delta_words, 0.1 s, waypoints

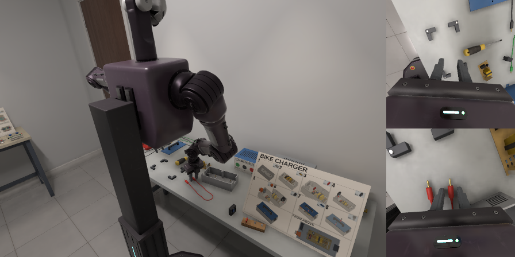R -71 793 1042, -10 98 16, 84 -1 55, 28. L -272 644 1161, 10 96 25, 88 -21 43, 30. Base. Camera 1586, -4 41 91, 100 9 0

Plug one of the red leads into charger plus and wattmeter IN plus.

R near 1 tipaway 0 L up 1 tipaway 0 B500500500
